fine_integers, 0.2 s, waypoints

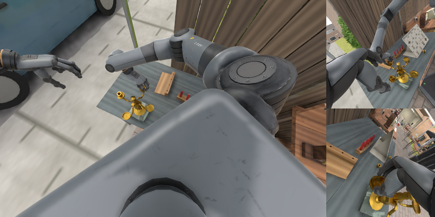R 503 -153 209, -3 3 -100, -90 -43 1, 34, tips 17 22 124, 26 72 125, 6 72 125, -13 40 67. L 553 128 447, -26 -19 -95, 0 98 -20, 67, tips 17 -5 124, 27 -88 125, 6 -88 125, -13 -41 67. Base. Head -35 69. Camera 96 -33 832, 30 -21 -93, -58 -82 0
50327,-15337,20863,-26483,16676,617,3385,1676,2152,12386,2580,7204,12520,560,7172,12476,-1309,4015,6676,55340,12827,44683,-390,-28705,2841,6713,1683,-463,12372,2733,-8824,12501,560,-8828,12472,-1313,-4055,6666,0,0,0,-6158,11996

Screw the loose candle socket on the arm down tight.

50301,-15289,20860,-26471,16724,635,2622,1676,2752,12386,2480,6504,12520,560,6672,12476,-1311,4015,6687,55337,12850,44675,-389,-28704,2842,6739,1715,-458,12377,2703,-8844,12500,560,-8814,12473,-1315,-4054,6676,1,-1,1,-6152,11990
